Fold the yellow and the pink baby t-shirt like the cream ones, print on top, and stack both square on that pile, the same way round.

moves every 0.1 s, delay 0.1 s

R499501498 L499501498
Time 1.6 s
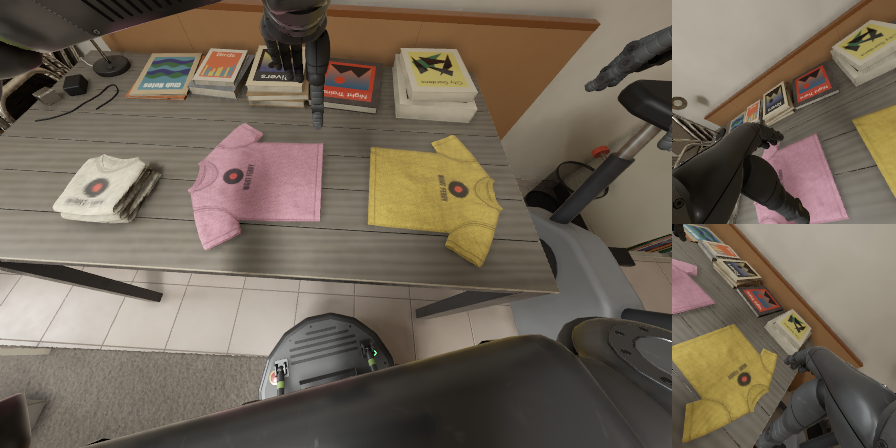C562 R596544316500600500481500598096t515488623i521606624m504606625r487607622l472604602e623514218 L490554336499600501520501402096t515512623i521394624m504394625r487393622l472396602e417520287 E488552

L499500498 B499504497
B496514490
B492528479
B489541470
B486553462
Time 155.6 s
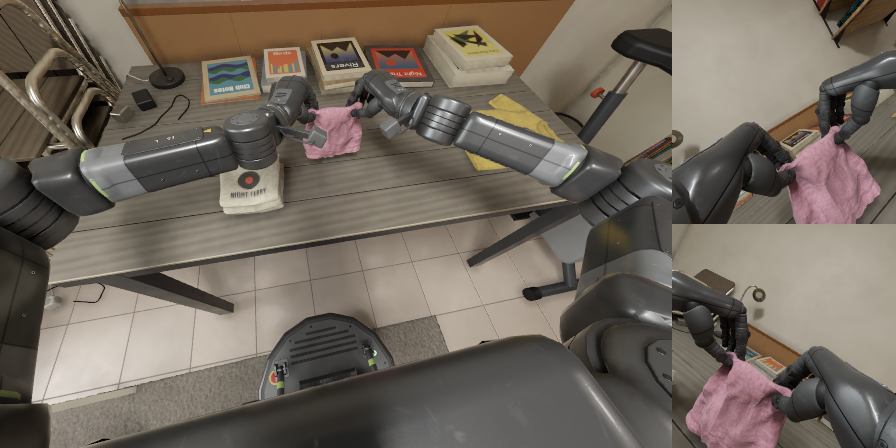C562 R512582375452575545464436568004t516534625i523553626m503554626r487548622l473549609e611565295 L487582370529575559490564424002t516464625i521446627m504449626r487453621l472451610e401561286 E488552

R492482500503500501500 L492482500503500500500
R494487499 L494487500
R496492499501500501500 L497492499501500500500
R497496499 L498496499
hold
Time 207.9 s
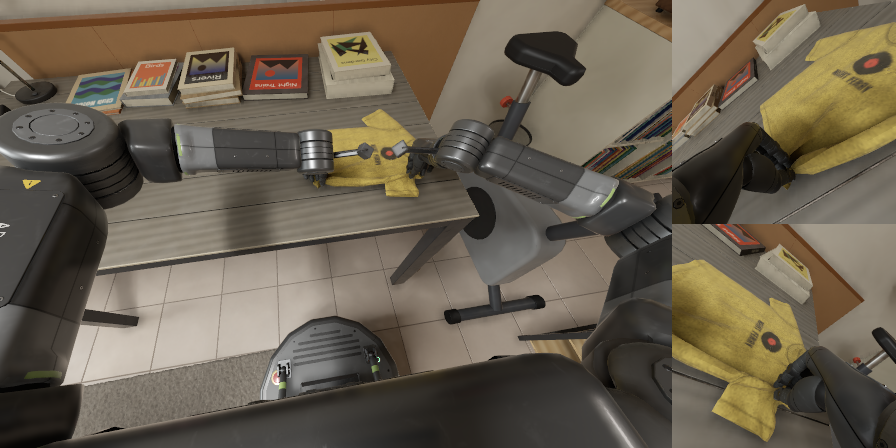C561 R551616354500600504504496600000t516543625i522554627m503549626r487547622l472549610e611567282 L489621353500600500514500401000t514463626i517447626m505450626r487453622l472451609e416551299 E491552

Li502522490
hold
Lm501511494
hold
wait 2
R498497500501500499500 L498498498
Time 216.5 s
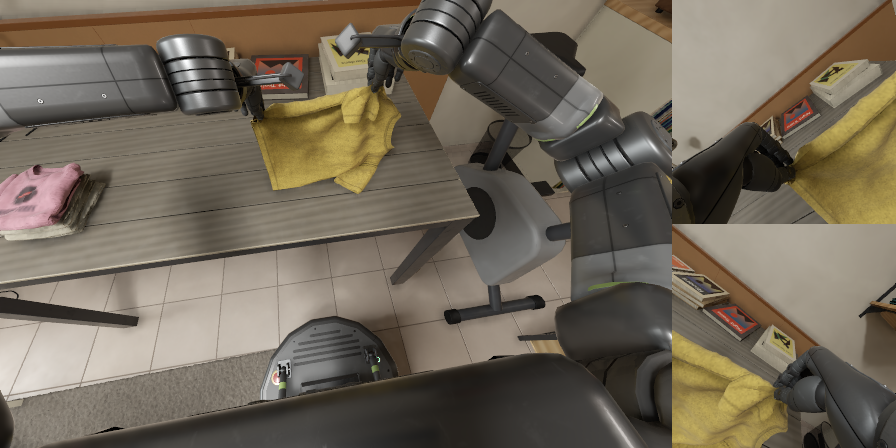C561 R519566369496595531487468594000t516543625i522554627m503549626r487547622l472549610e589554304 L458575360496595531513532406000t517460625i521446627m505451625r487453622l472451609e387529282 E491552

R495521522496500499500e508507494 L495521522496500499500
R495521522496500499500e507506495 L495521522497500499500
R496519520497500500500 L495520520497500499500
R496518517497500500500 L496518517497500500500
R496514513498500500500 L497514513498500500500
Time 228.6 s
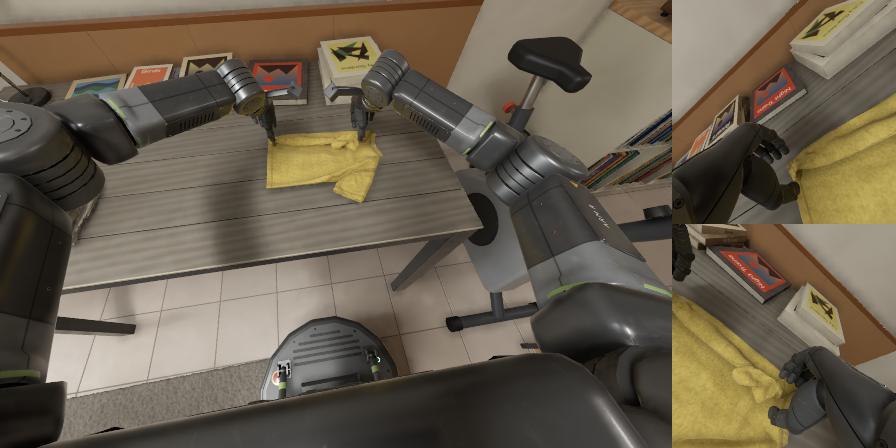C561 R515609385500600500486500599043t515518624i521575625m504576625r487576622l472578609e574568309 L453609385499600506514506401042t515482624i521425626m504424625r488425622l473422609e405548294 E491552

R499500484 L500500483 B514498500
R502500484e519501492 L502498484 B512499501
R504497483 L504495483500500500500 B509499501
R504495485 L504494485 B507499500
R502497489 L502497488 B506499499
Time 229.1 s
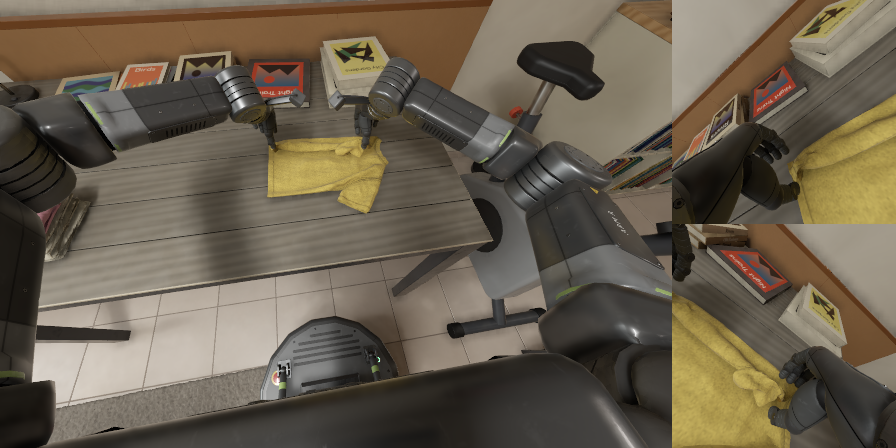C562 R519608376500600500486500599043t515518624i521575625m504576625r487576622l472578609e585567303 L457608376499600505514506401042t515482624i521425626m504424625r488425622l473422609e404545289 E491552

R500500495 L500500494
R498502498
hold
hold
hold
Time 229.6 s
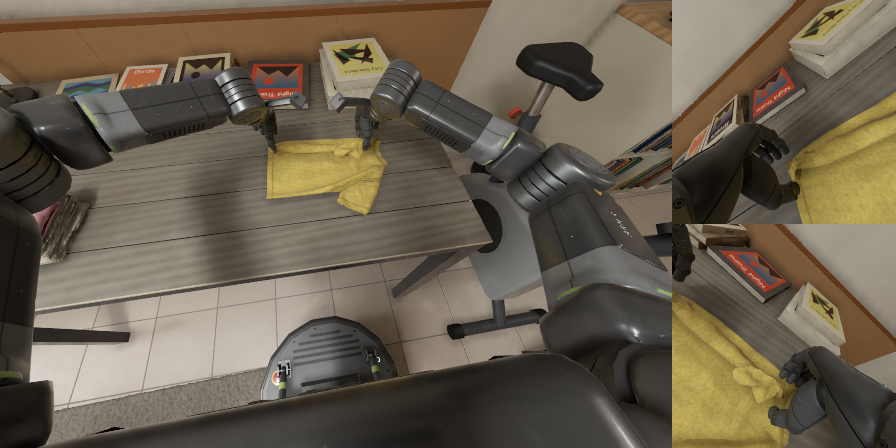C562 R519608375500600500486500599043t515518624i521575625m504576625r487576622l472578609e585567303 L457608376499600505514505401042t515482624i521425626m504424625r488425622l473422609e404545289 E491552

hold
L499501498
hold
hold
R498500499t500505500i500496500m500495500r500495500l500495500 L499500494t500496500i500502500m500501500r500502500l500502500
R496501500 L500501491t500492499i500504499m500502499
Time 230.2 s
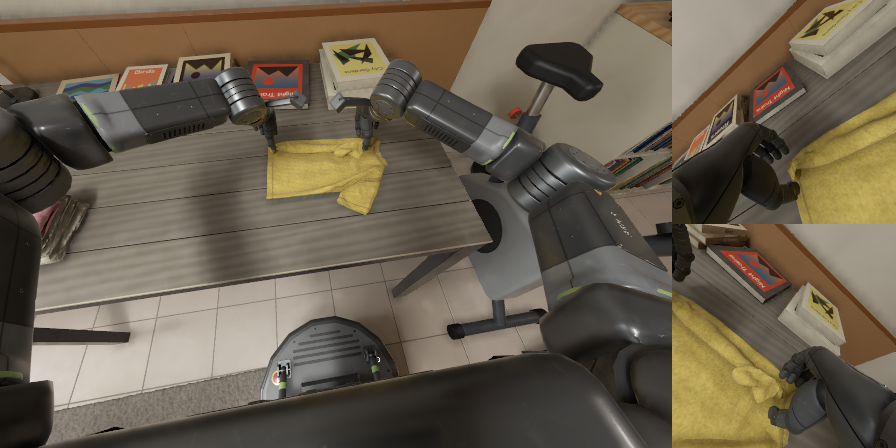C562 R519608375500600500486500599042t515518624i521575625m504576625r487576622l472578609e585567303 L457608375499600505514505401042t515482624i521425626m504424625r488425622l473423609e403545289 E491552

R493502501i500496500m500495500r500495500 L500501487t500497500i500502500m500501500
R491503501t500504499i500499500m500499500l500498500 L499502483t500501500m500501500
R491503502t501513497i500494499m500497499r500499500 L499502480499500500500
R491504502t500501500i500500501m500499500 L500502478m500501500
R491504502t501507499i500496500m500497500 L501502478499500500500
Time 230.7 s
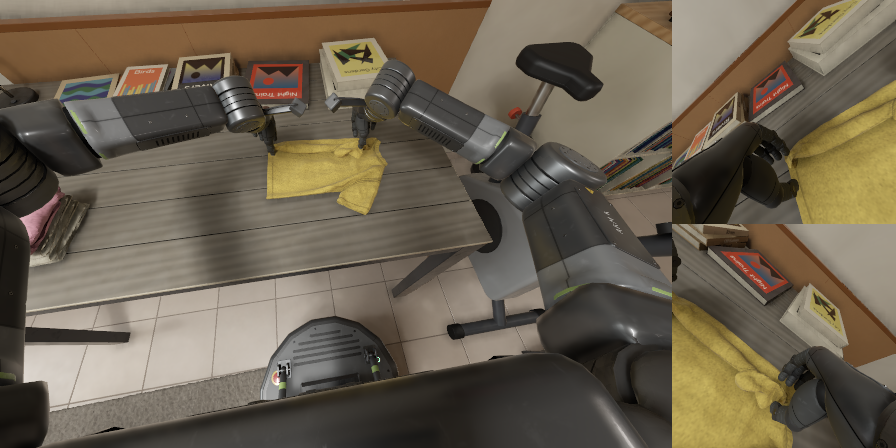C562 R516609377500600500486500599025t515529623i521568625m504569625r487570622l472572609e582568304 L457609368499600505514505401037t515479624i521427626m504426625r488426622l473424609e399545287 E491552

R493505501t500494502i500502501m500501501 L501502478499500500500
R494504501i500501500 L501502478498500499500e505500503
R495504500 L501502477e505499503
R495504500 L501502477498500500500
R496505500 L501502477498500500500
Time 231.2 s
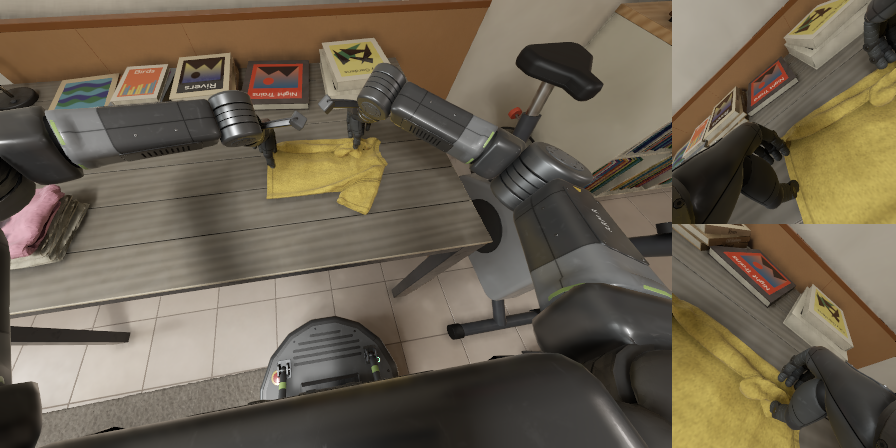C562 R513611378500600500486500599030t515524625i521570625m504570625r487570622l472572609e579569305 L458609358500600503514503401038t515479624i521427626m504427625r488426622l473424609e395544284 E491552

R496505500 L501502478
R497505499 L502502478499500500500
R497506498 L502503478499500500500
R497508498 L502504479
R498511498 L501505481
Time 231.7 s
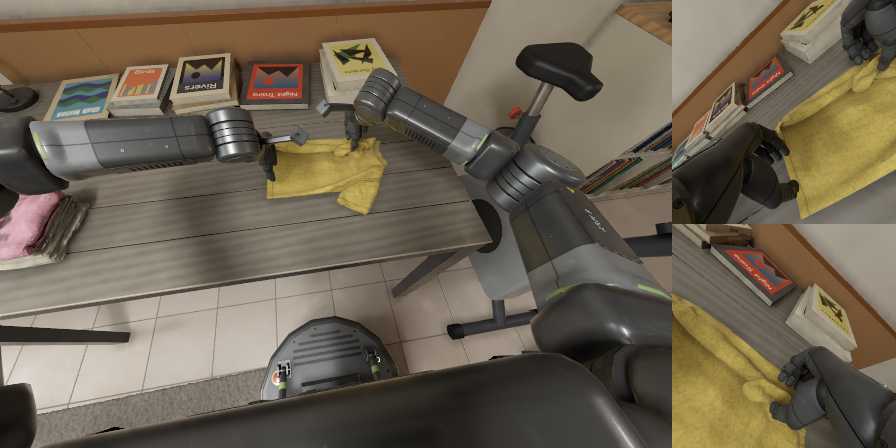C562 R512614379500600500486500599031t515524625i521570625m504570625r487570622l472572609e578570305 L460610348500600501514501401038t515479624i521427626m504427625r488426622l473424609e392544282 E491552

R498512498 L501507483e508502506
R499511498 L501507486
R499508499 L500505490
R499505499 L499503494
hold
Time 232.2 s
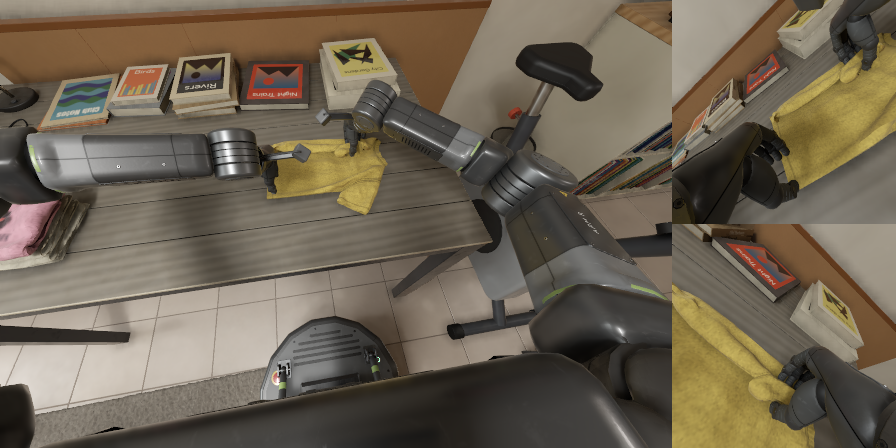C562 R512619379500600500486500599031t515524625i521570625m504570625r487570622l472572609e577573305 L461613341500600501514501401038t515479624i521427626m504427625r488426622l473424609e391545281 E491552

hold
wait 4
R500499498
hold
hold
hold
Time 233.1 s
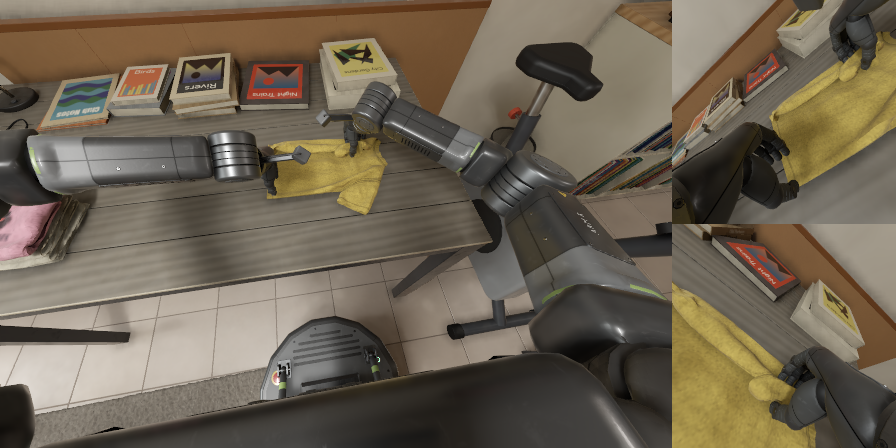C562 R512619379500600500486500599031t515524625i521570625m504570625r487570622l472572609e577573305 L461613341500600501514501401038t515479624i521427626m504427625r488426622l473424609e391545281 E491552

Rt500504500i500497500m500497500r500497500l500497500
Rt500506500i500495500m500495500r500495500l500495500
Ri500495500m500494500r500495500l500495500
Rt500505500i500495500m500494500r500495500l500495500
Rt500505500i500495500m500494500r500495500l500495500
Rt499505500i500495500m500494500r500495500l500495500
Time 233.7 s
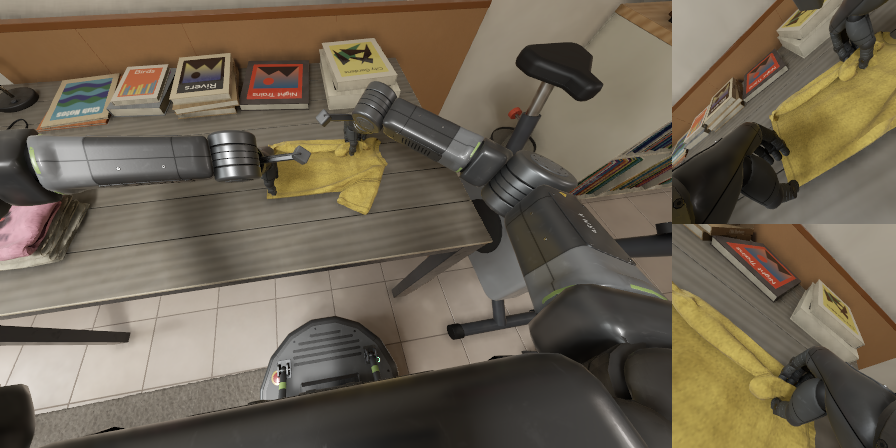C562 R512619379500600500486500599019t516530625i521564626m504564626r487565622l472567609e577573305 L461613341500600501514501401038t515479624i521427626m504427625r488426622l473424609e391545281 E491552

Rt499505500i500494500m500494500r500495500l500495500
Rt500505500i500494500m500494500r500495500l500494500
Rt500506500i500494500m500494500r500495500l501494500
Rt500506500i500494500m500494500r500495500l501494500
Rt500507499i500493499m500494499r500495500l500494500
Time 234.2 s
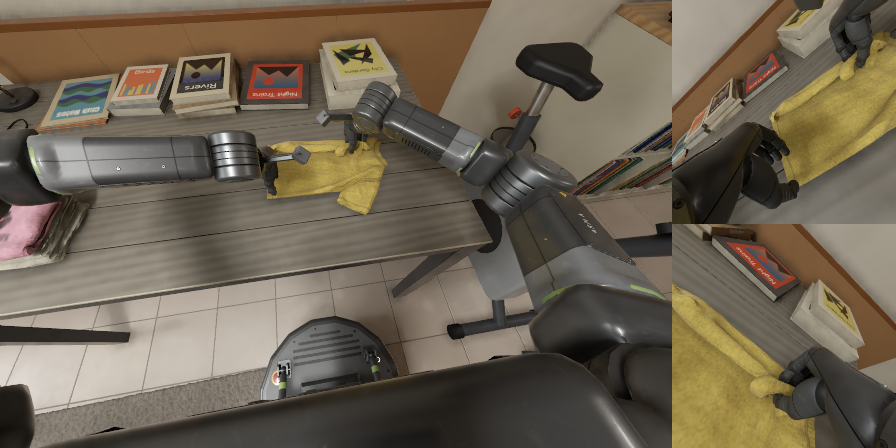C562 R512619379500600500486500599003t515537625i521556626m504554626r487556622l472557609e577573305 L461613341500600501514501401038t515479624i521427626m504427625r488426622l473424609e391545281 E491552

Rt500509499i500492498m500493499r500495500l500495500
Rt501510497m501496498r500493500l500495500
Rt502525490i499486495m501492496
Rt504538481i498479491m501488493
Rt505541478i497476489m501487493
